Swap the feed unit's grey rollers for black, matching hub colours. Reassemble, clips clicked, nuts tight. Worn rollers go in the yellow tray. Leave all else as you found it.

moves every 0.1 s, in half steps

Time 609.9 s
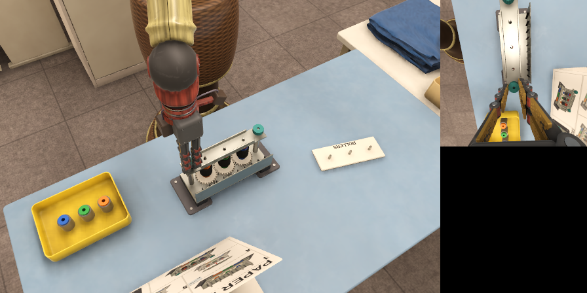C555 R482667357500600500539500408024e476531440

R498496502500616500500
R498496502500616500500
R498496502500616500500
R498496502500616500500
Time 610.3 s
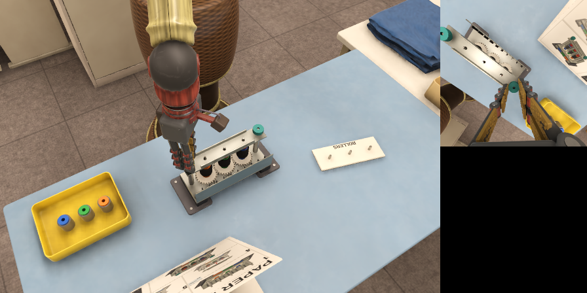C555 R482667357500600500458500409024e476531440

R498496502500616500500
R498496502500608500512
R498496502500574500500
R498496502500536500500
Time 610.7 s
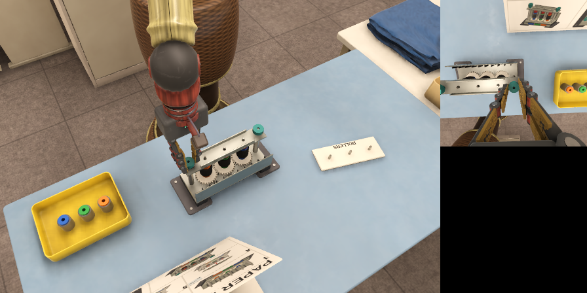C555 R482667357500600500412500452024e476531440

hold
hold
R498496502
hold
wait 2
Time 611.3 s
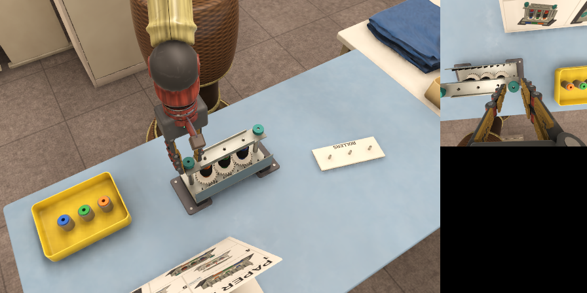C555 R482667357500600500411500454036e476531440

R498496502500454500500
R498496502500408500500
R498496502500386500500
R498498504500384500500
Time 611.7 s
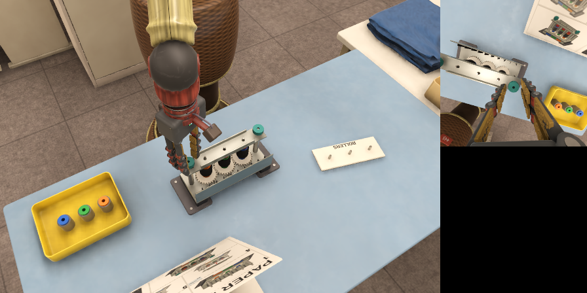C555 R482667357500600500446500416036e476531440

R498498504500384500500
R498496502500384500500
R498496500500384500500
R498496502500384500500
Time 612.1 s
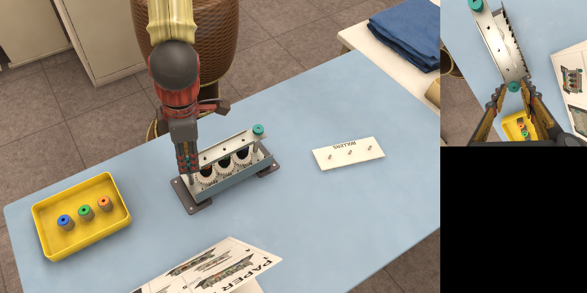C555 R482667357500600500526500404036e476531440

R498496502500384500500
R498496502500384500500
R498496502500384500500
R498498502500384500500
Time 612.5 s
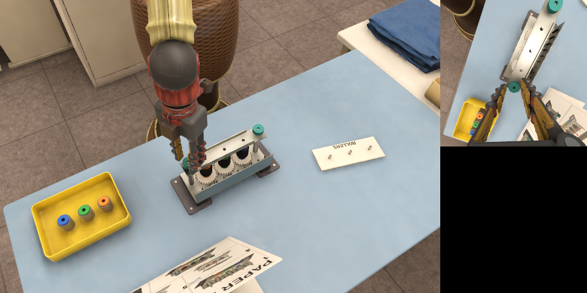C555 R482667357500600500589500455036e476531440

R498498500500384500500
R498496500500386500500
R498496502500386500500
R500496502500384502500
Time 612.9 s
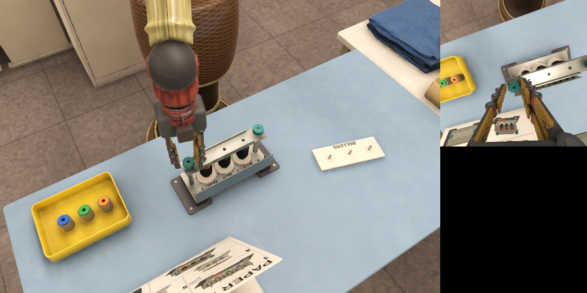C555 R482667357500600500593500536036e475531440

R500498502500384502500
R500496502500384500500
R498496502500384500500
R498496502500384500500
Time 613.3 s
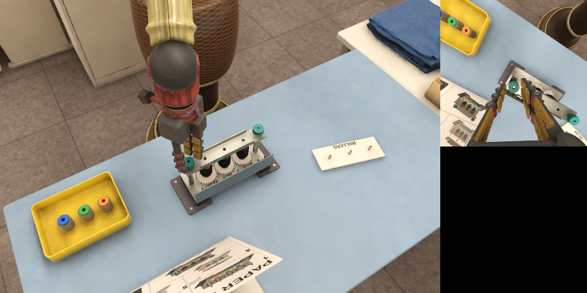C555 R482667357500600500536500593036e476531440

R500498502500384500500
R500498502500384500500
R500496502500384500500
R500496502500384500500
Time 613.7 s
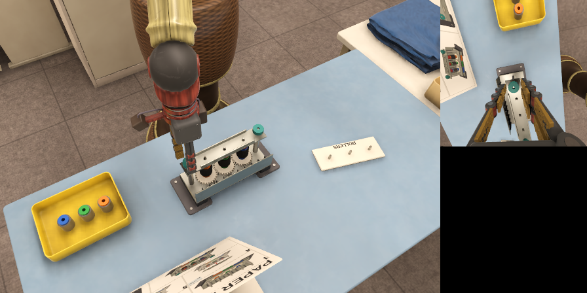C555 R482667357500600500454500589036e476531440

R498496504500384500500
R498498504500392500483
R498496502500426500500
R500496502500466500500
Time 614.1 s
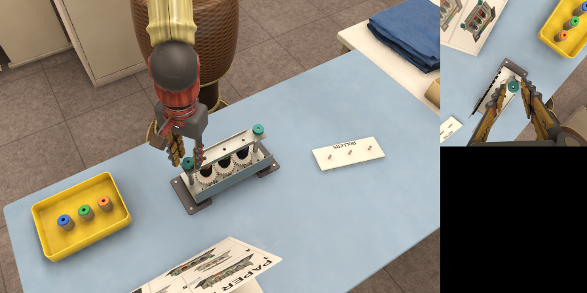C555 R482667357500600500407500537036e476531440

R500496502498490500500
hold
hold
hold
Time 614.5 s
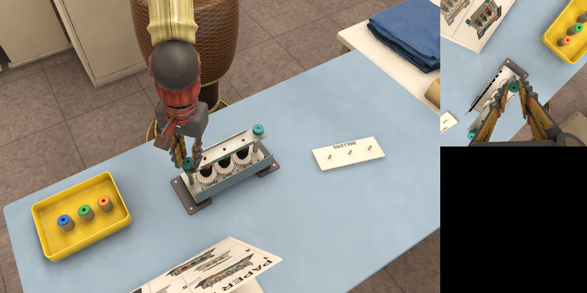C555 R482667357500600500405500532025e476531440

hold
R498496502500500500492
hold
hold
R496496502500546500500
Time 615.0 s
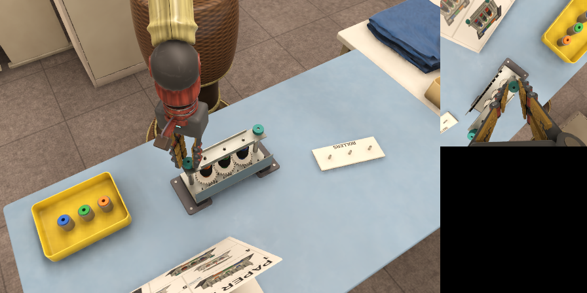C555 R482667357500600500406500535024e476531440

R496496502500592498500
R496496502500614498500
R496496502500616500500
R496496502500618500500
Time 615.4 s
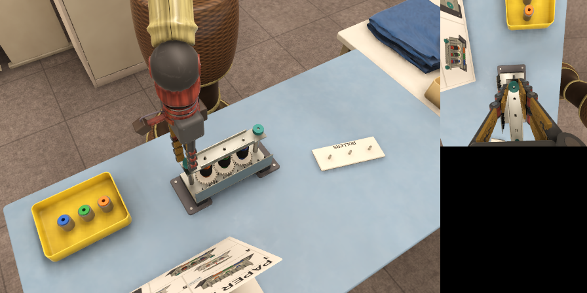C555 R482667357500600500460500592024e476531440

R496496502500618500500
R496496502500616500500
R496496502500616500500
R496496504500618500500
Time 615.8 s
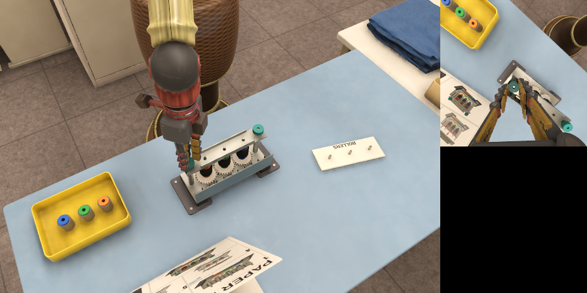C555 R482667357500600500542500591024e476531440

R496496504498618500500
R496496504498616500500
R496496504500616500500
R496496504500616500500
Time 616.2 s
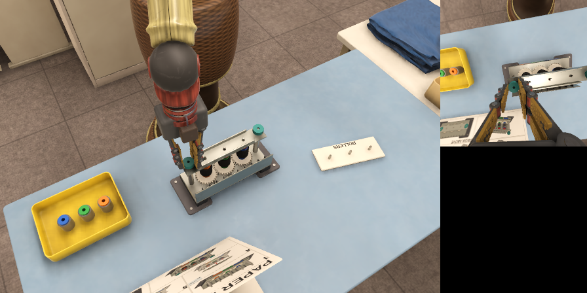C555 R482667357500600500596500529024e476531440

R496496504500616500500
R498496504500616500500
R498496504500616500500
R498496504500616500500
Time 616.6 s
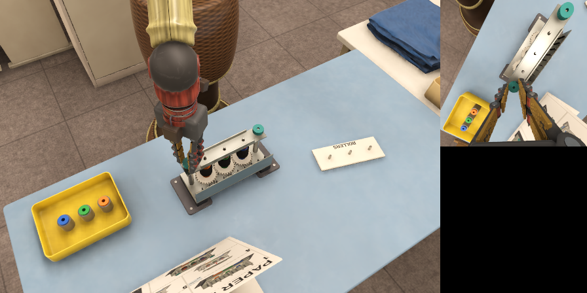C555 R482667357500600500586500449024e476531440

R498496504500616500500
R498496504498616500500
R498496504498616500500
R498496504500616500500
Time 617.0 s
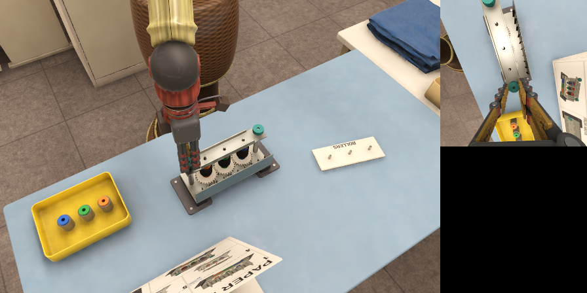C555 R482667357499600500520500402024e476531440

R498496502500616498500
R498496502498616498500
R498496502498616500500
R498496502500616500500
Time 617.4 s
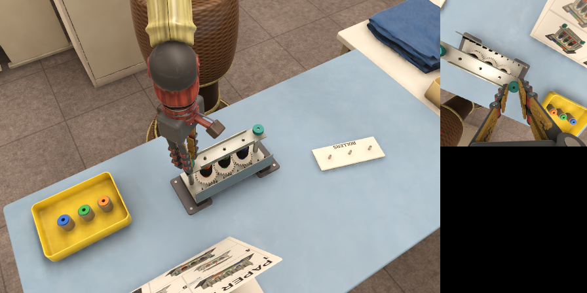C555 R482667357500600500440500420024e476531440

R498496502500610500512
R498496502500574500500
R498496502500536500500
hold
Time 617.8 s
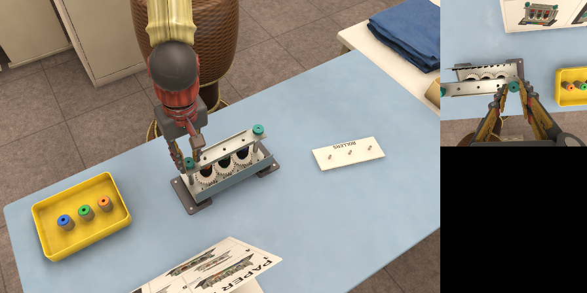C555 R482667357500600500411500455031e476531440

hold
hold
hold
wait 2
R498496502500454500500
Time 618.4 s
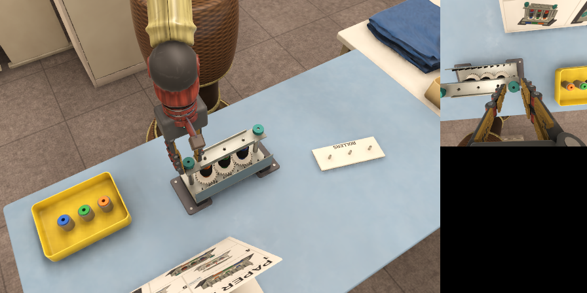C555 R482667357500600500411500454036e476531440

R498496502500408500500
R498496502500386500500
R498498504500384500500
R498498504500384500500
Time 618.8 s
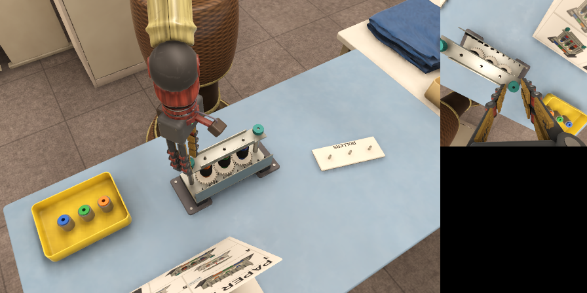C555 R482667357500600500465500407036e476531440

R498496502500384500500
R498496502500384500500
R498496502500384500500
R498498502500384500500
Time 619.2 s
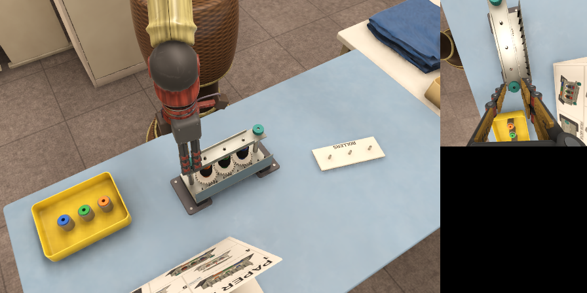C555 R482667357500600500546500411036e476531440

R498496500500384500500
R498496500500384500500
R498496502500384500500
R498498502500384500500
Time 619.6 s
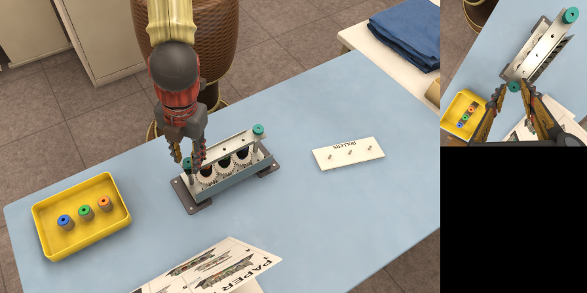C555 R482667357500600500597500475036e476531440

R498498502500384500500
R498496502500384500500
R500496502500384500500
R500496502500386500500
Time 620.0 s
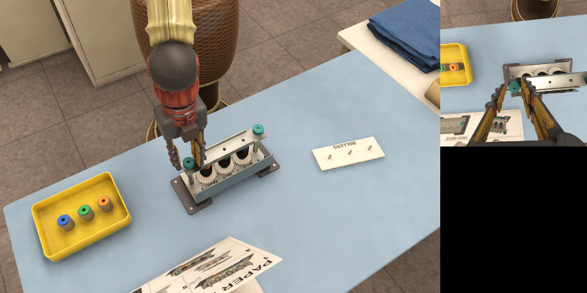C555 R482667357500600500583500555036e476531440

R500496502500386500500
R498496500500384500500
R498498502500384500500
R500498502500384500500
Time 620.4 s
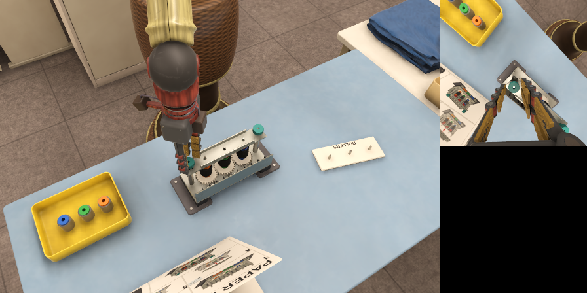C555 R482667357500600500516500599036e476532440

R500498504500384500500
R500496502498384500500
R498496502498384500500
R498496502500384500500
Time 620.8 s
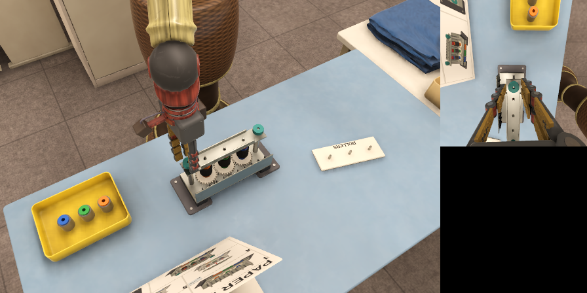C555 R482667357500600500437500578036e476531440

R498496502500392500483
R500496502500426500500
R500496504500466500500
R500496504500490500500
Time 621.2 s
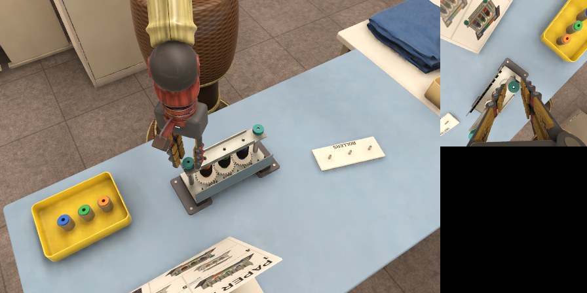C555 R482667357500600500406500534033e476531440

hold
hold
hold
R498496502500500500491
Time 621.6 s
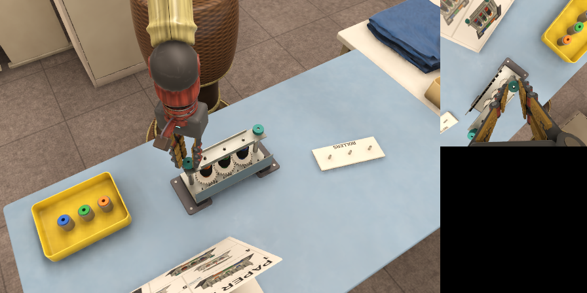C555 R482667357500600500405500532025e476531440

hold
hold
R498496502500546500500
R498498502500592500500
R496498500500614500500
